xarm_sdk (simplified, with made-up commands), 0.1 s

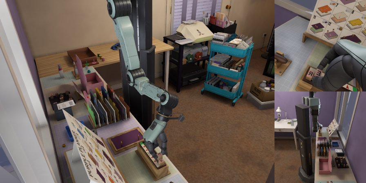R 521 401 120, 10 27 -96, 78 -62 -9, 9, tips 20 36 148, 21 74 150, 9 54 76, -13 52 67. Base. Camera 1169 617 888, -77 -37 -52, -42 91 -4
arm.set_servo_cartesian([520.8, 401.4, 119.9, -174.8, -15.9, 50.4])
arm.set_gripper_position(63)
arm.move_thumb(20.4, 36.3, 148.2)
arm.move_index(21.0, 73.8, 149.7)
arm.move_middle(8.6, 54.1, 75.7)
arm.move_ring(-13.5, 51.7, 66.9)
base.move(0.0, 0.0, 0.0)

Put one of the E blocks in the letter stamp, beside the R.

arm.set_servo_cartesian([522.0, 400.5, 114.8, -172.5, -15.9, 49.7])
arm.set_gripper_position(0)
arm.move_thumb(22.5, 51.2, 144.1)
arm.move_index(23.8, 59.7, 145.2)
arm.move_middle(8.6, 54.1, 75.6)
arm.move_ring(-13.4, 51.8, 66.8)
